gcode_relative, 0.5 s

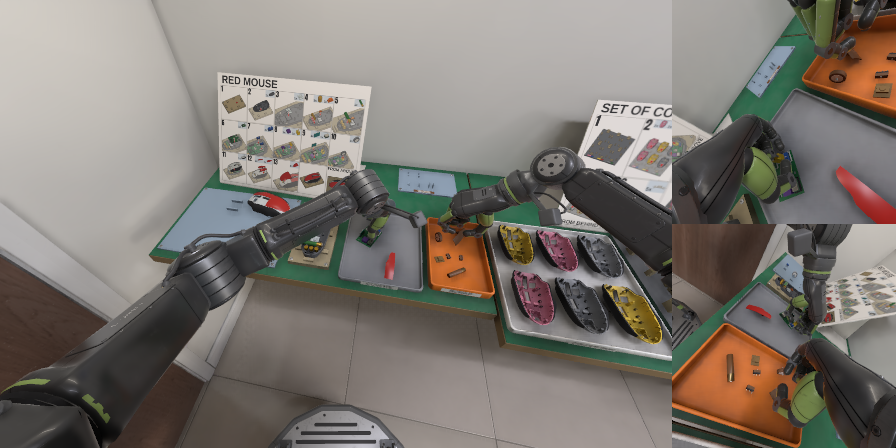R 497 -285 44, 0 -1 -100, 28 96 -1, 6, tips 17 32 107, 18 62 108, 6 44 74, -10 40 66, -22 39 60. L 541 -106 3, -2 8 -100, -86 51 6, 6, tips 18 -32 106, 18 -62 108, 7 -44 72, -10 -41 63, -21 -39 58. Base. Head 0 48. Camera 102 -3 522, 67 0 -74, 0 -100 0

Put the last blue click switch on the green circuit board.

T1 G91 G1 X0.0 Y0.0 Z0.0 A0.0 B0.0 C0.0 S5.3
T2 G91 G1 X-0.3 Y1.2 Z19.1
T2 M100 (middle) 0.0 0.2 1.0
T2 M100 (ring) 0.1 0.1 3.0
T2 M100 (little) -0.2 0.1 1.1
